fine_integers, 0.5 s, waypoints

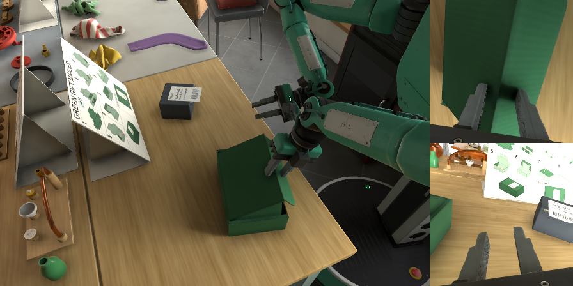R 529 -204 115, 98 1 -18, 8 -92 38, 30. L 541 51 140, 36 -1 -93, -93 2 -36, 35. Base. Camera 746 473 798, -7 -64 -77, -99 15 -3
52923,-20383,11499,21876,4546,18349,3012,54089,5055,14030,-20013,20496,-3806,3521,0,0,0

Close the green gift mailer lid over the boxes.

56606,-27203,11373,19598,9161,16304,3012,53133,5087,11815,-18886,19346,-5519,3498,-4,10,-8
